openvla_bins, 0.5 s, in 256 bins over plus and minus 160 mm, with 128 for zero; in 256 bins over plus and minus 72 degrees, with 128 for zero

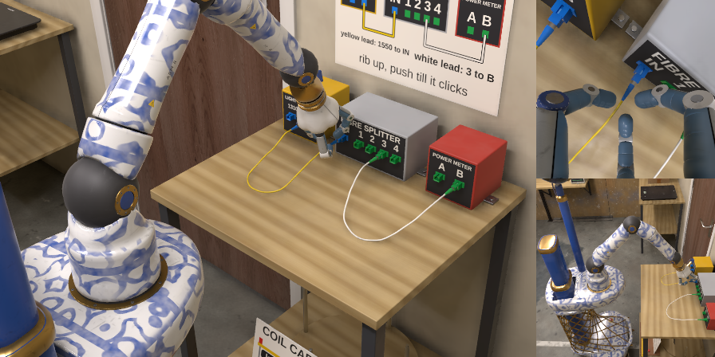R 132 -79 1581, 30 52 80, 80 32 -50, 25, tips 0 -21 133, 17 10 133, -18 10 133. Base. Camera 868, -4 -84 -55

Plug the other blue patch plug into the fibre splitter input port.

89 90 57 129 137 130 119 128 114 136 140 135 136 115 135 136 128 128 128
